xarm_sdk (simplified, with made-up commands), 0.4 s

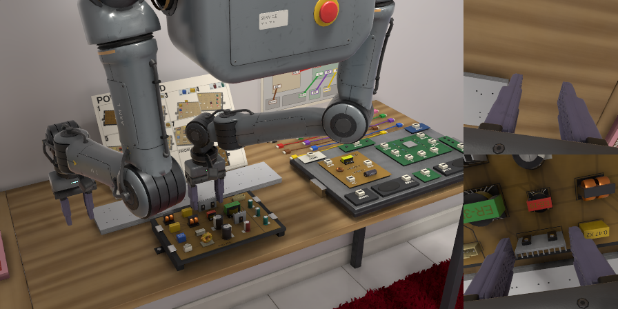R 315 -4 42, 0 0 -100, 0 100 0, 62. L 330 321 93, 0 0 -100, 0 100 0, 41. Base. Camera -787 451 840, 79 -38 -49, -45 -89 -2
right.set_servo_cartesian([315.4, -4.2, 41.5, 179.8, -0.1, 180.0])
right.set_gripper_position(561)
left.set_servo_cartesian([330.1, 320.6, 93.2, 179.8, 0.2, -179.7])
left.set_gripper_position(375)
base.move(0.0, 0.0, 0.0)

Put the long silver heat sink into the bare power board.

right.set_servo_cartesian([284.4, 0.2, 90.0, 179.9, -0.1, 180.0])
right.set_gripper_position(850)
left.set_servo_cartesian([330.1, 320.6, 93.3, 179.8, 0.2, -179.7])
base.move(-0.2, 0.0, 0.0)
